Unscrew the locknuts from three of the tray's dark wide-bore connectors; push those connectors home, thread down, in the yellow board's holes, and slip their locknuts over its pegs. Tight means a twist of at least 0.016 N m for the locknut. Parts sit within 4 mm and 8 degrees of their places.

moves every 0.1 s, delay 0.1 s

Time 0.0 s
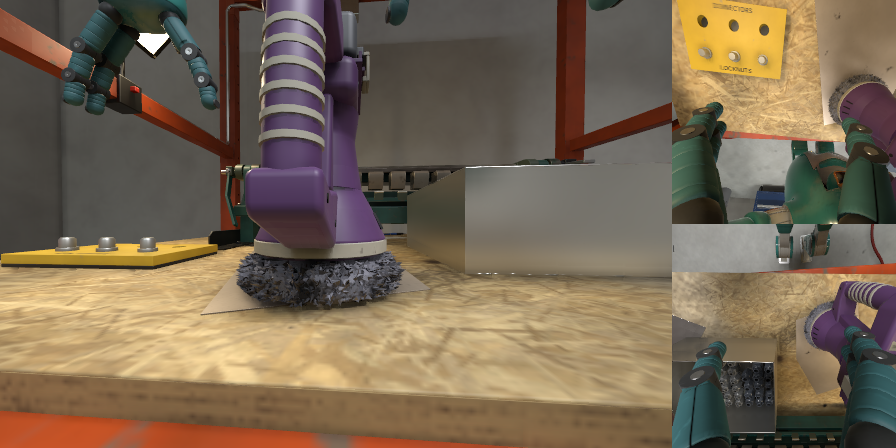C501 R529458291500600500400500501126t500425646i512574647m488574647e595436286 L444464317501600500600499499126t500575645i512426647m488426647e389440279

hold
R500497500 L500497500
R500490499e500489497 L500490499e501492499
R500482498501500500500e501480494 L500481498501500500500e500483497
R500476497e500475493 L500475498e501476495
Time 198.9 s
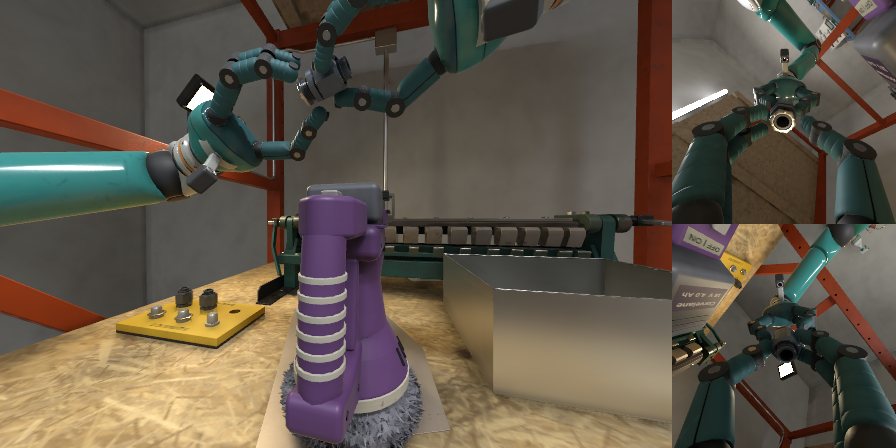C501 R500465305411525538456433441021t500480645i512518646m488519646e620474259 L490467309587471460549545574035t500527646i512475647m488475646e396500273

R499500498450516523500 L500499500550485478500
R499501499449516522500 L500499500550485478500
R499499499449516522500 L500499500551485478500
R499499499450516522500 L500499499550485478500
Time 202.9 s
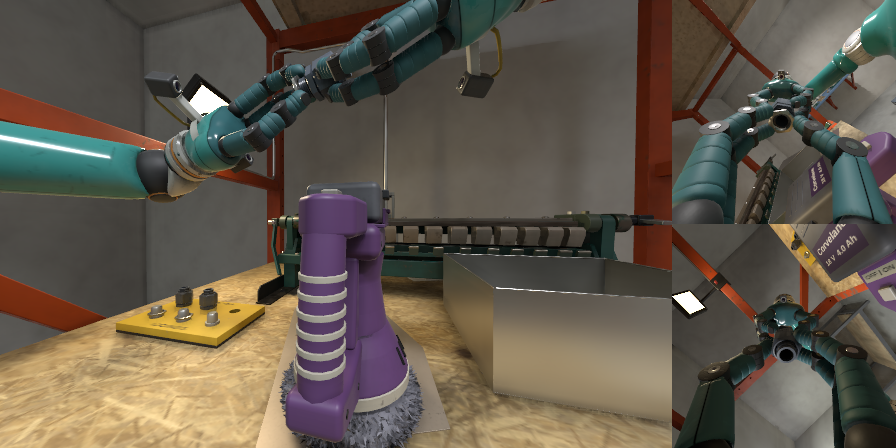C501 R499464305411529536502580440021t500480645i512518646m488519646e618473261 L490467308588471463495573432019t500518645i512481646m488483646e390484272

R500502499515495493500 L500501500485505507500
R500500500 L500499500495501502500
hold
R500500500
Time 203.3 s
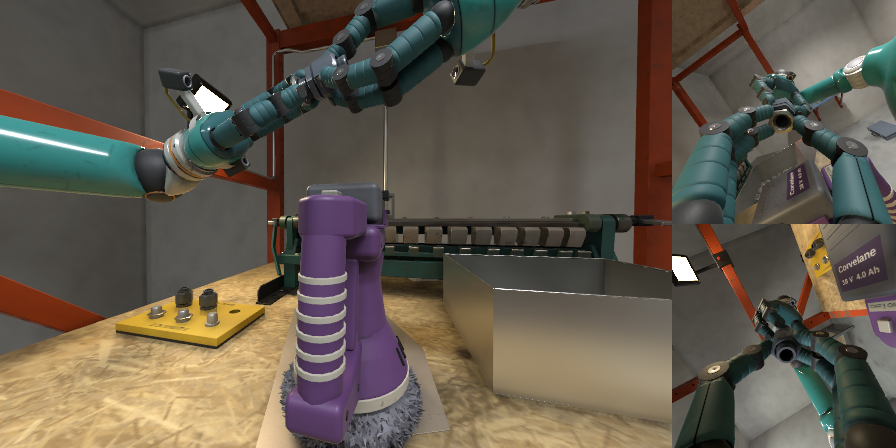C501 R499464305411529536513590458021t500480645i512518646m488519646e618472261 L490467308588471463485557419019t500518645i512481646m488483646e390481272

hold
L499500501
hold
L497501501
L496501501t500495499i500506499m500502499
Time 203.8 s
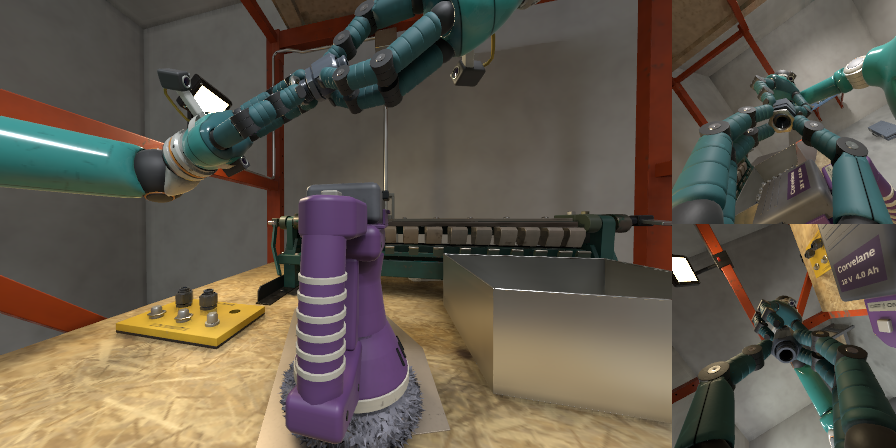C501 R499464305412530536513590457021t500480645i512518646m488519646e618472261 L489467308588471463485557419019t500518645i512481646m488483646e390481272

L496502502
L496502502
L495502502
L495501502
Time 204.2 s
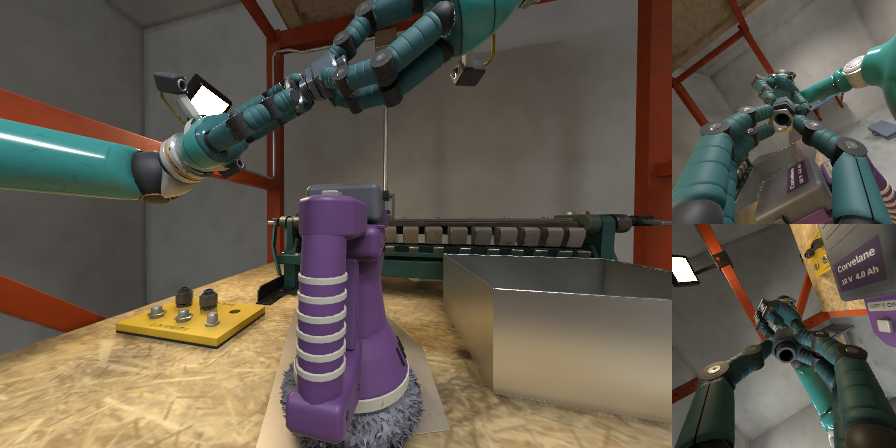C501 R499464305412530536513590457021t500480645i512518646m488519646e618472261 L488468309588471463486557419019t500518645i512481647m488482646e390481272

hold
hold
hold
R504500502495502500500 L498501497506499501500
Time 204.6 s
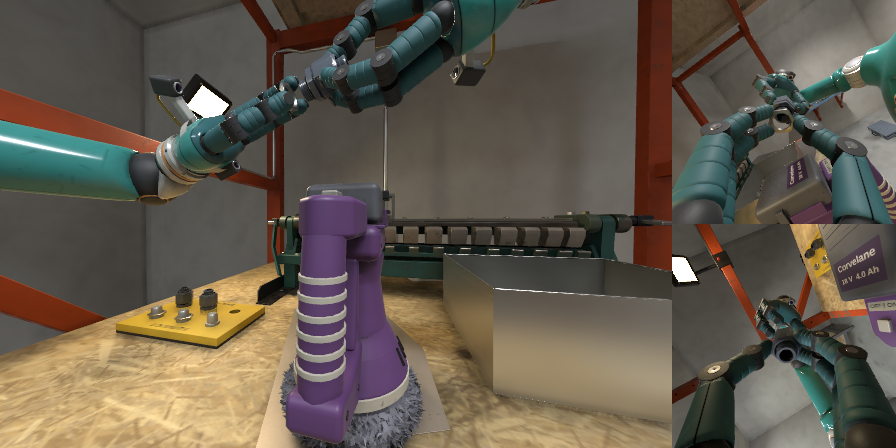C501 R499464305412530536513590457021t500480645i512518646m488519646e618472261 L486468309588471463485557419019t500518645i512481647m488482646e389482272

R510501504488504501500 L494501493514497503500
R517502506480507502500 L490500487525496505500
R523503509472510502500 L487500481535496506500
R530504512465514502500 L484500476544499507500
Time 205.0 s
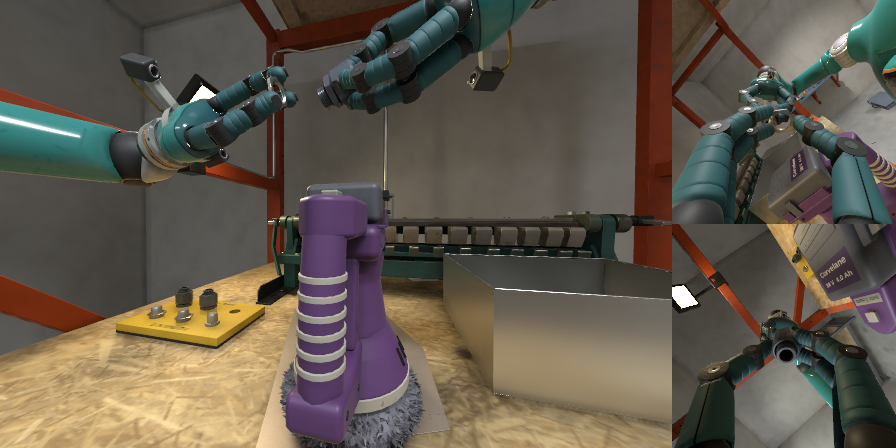C501 R505465307414536536507577437021t500480645i512518646m488519646e620471259 L483469305591486461486577438019t500518645i512481647m488482646e386478269

R534505514461518502500e507484488 L481501473550502509500
R535504514460521502500 L481501473552506509500t500494498m500503499e484471476
R536504514460524502500 L481500473551511509500t500493497i500507497
R536505515461526502500 L483501475545514509500t500492497i500508497m500504499
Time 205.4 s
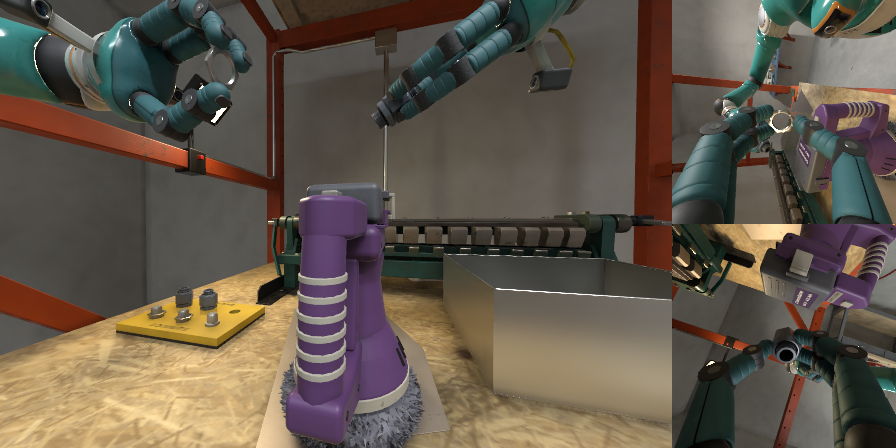C501 R520467313422554532481529406021t500480645i512518646m488519646e622466254 L475470293589527463474596508019t500518645i512481647m488482646e378467259

R538507516460529501500 L485501477540516509500
R539505516461531500500 L488501480533516508500t500494498i500507498m500503499
R540504517461535500500 L489500482528516508500t500493498m500504499
R540506517462538499500 L491500484524516508500t500495498i500506498m500502499
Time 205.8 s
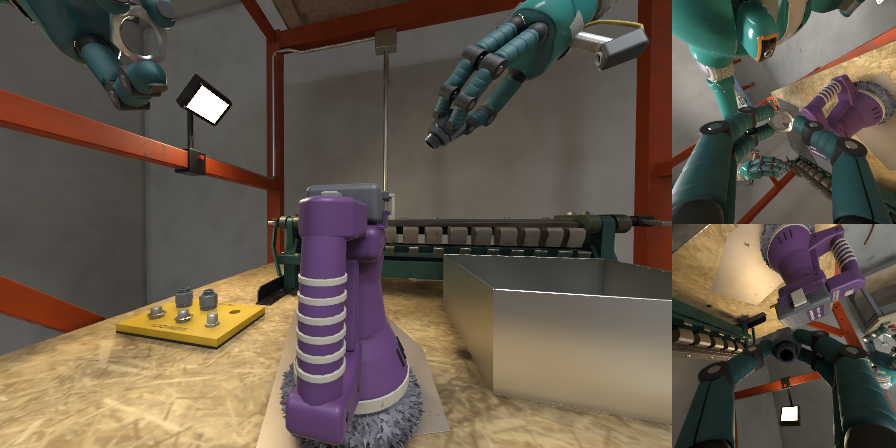C501 R537470320435571527441474424021t500480645i512518646m488519646e622460253 L469472283575558469473571565019t500518645i512481647m488483646e374460251

R541506517464540498500e491484505 L491500485521516507500
R541506517467542497500e490484506 L491501486520517507500
R541506517469545495500e488486508 L491501485519518508500
R540506517471546494500e486489510 L492500485518518508500
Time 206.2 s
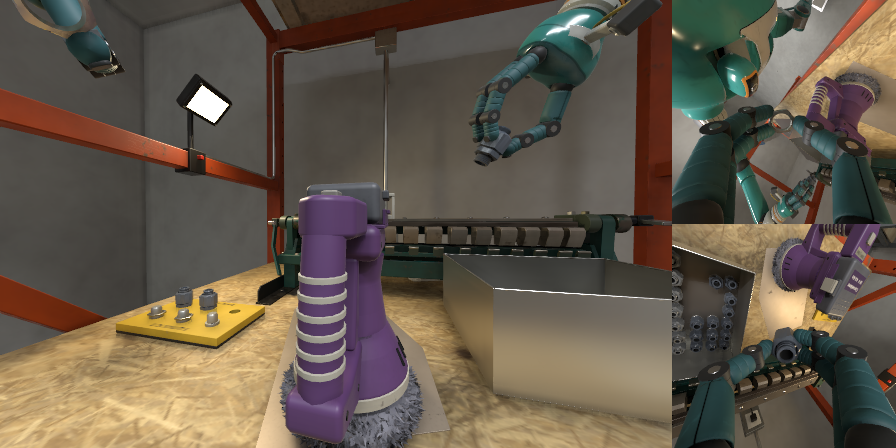C501 R554473326450584521414452484021t500480645i512518646m488519646e619454255 L465473278562574473484545588019t500518645i512481647m488482646e374456249

R541506517474547494500e484489512 L492501485517519508500
R541507518477548493500e483490512 L492501485516520509500
R541507518479549491500e479490515 L492501485516520509500
R541508518482550490500e477492518 L492502485514521509500
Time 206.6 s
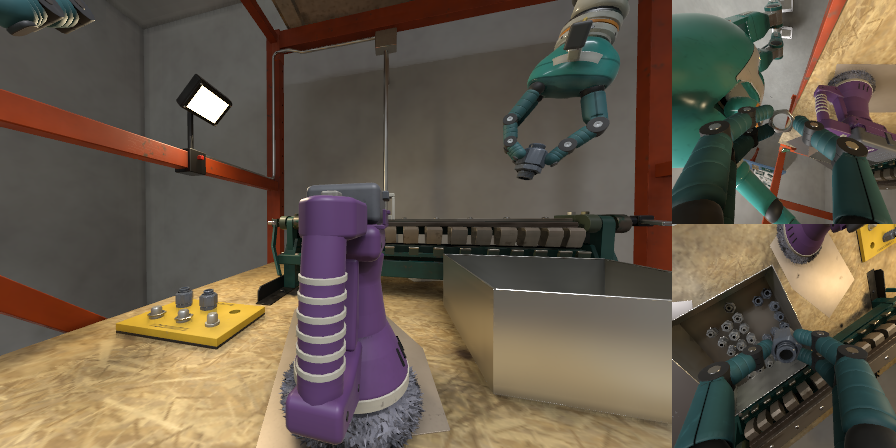C501 R575476334473596511433473569021t500480645i512518646m488519646e612449260 L460474270543588481511516598019t500518645i512481647m488482646e375453249

R539506518486550489500e474494518 L492501485513521510500e505491502
R535506515489545489500e473496518 L493501487511519509500
R530505513492538489500 L494500489509516508500
R522506510495528491500 L496502492505512506500
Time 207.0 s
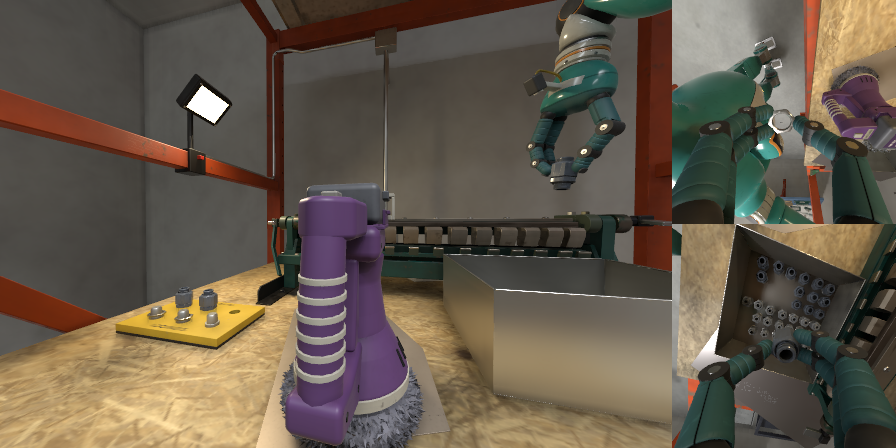C501 R592478341493600502494497600021t500480645i512518646m488519646e600446268 L456475264526596489539501592019t500518645i512481647m488482646e377450249

R513503507498517494500 L498500495503508504500
R507502504500508497500
R502501501
L500500500500500500500
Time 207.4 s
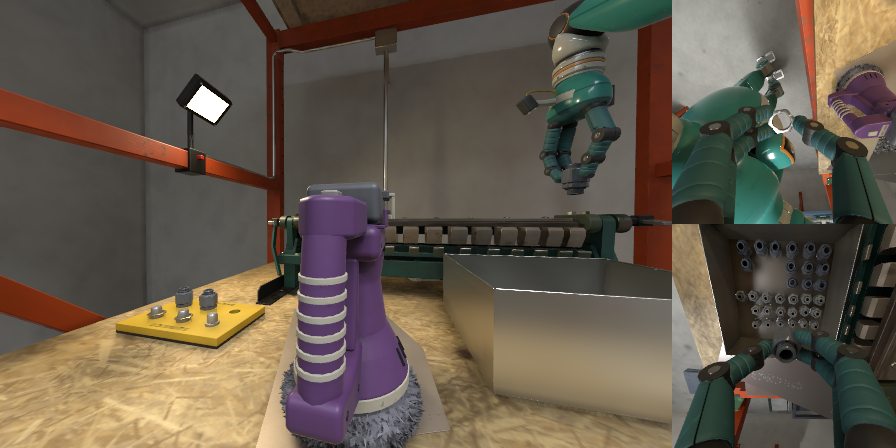C501 R598480343500600500518500598021t500480645i512518646m488519646e593447273 L455475263520598491548499588019t500518645i512481647m488482646e378449251

hold
hold
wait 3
B500502500
B500505501
